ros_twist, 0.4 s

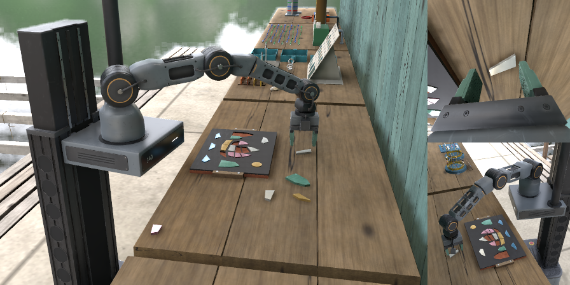R 563 372 864, -1 -1 -100, 96 29 -1, 67. Base. Camera 884 -1187 1506, -36 85 -38, 92 39 -2

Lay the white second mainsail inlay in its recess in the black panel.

twist: {linear: {x: 0.012, y: -0.001, z: -0.012}, angular: {x: 0.00, y: 0.00, z: 0.00}}
gripper: {position: 0.067}
cmd_vel: {linear: {x: 0.000, y: 0.000}, angular: {z: 0.000}}
